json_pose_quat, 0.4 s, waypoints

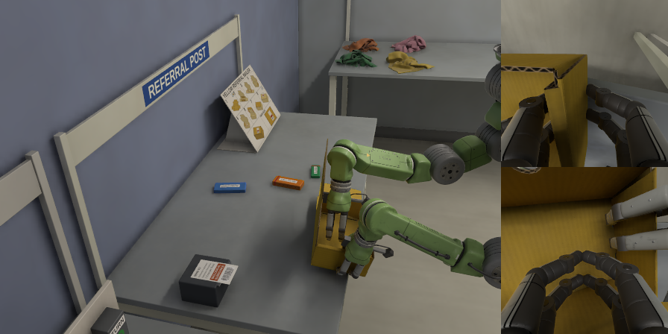R 523 43 875, 3 25 -97, -3 97 25, 0, tips 18 -8 147, 18 4 146, -18 4 147, -18 -8 147. L 481 122 827, 31 -22 -92, -3 97 -24, 3, tips 19 7 144, 18 -12 144, -18 -11 144, -18 8 144. Base. Camera 394 1183 1763, 28 -83 -49, -96 -29 -6
{"right": {"position": [0.523, 0.043, 0.875], "rotation": [0.018, -0.012, 0.992, 0.124], "gripper": 0.000, "thumb": [0.018, -0.008, 0.147], "index": [0.018, 0.004, 0.146], "middle": [-0.018, 0.004, 0.147], "ring": [-0.018, -0.008, 0.147]}, "left": {"position": [0.481, 0.122, 0.827], "rotation": [0.155, -0.034, 0.980, -0.117], "gripper": 0.003, "thumb": [0.019, 0.007, 0.144], "index": [0.018, -0.012, 0.144], "middle": [-0.018, -0.011, 0.144], "ring": [-0.018, 0.008, 0.144]}, "base": [0.000, 0.000, 0.000]}

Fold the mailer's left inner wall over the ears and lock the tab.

{"right": {"position": [0.523, 0.039, 0.838], "rotation": [0.018, -0.011, 0.993, 0.119], "thumb": [0.018, -0.003, 0.145], "index": [0.018, 0.000, 0.144], "middle": [-0.018, 0.000, 0.144], "ring": [-0.018, -0.002, 0.144]}, "left": {"position": [0.481, 0.123, 0.826], "rotation": [0.155, -0.026, 0.980, -0.119], "gripper": 0.000, "thumb": [0.019, 0.006, 0.143], "index": [0.018, -0.009, 0.143], "middle": [-0.018, -0.008, 0.143], "ring": [-0.018, 0.006, 0.143]}, "base": [0.000, 0.000, -0.001]}
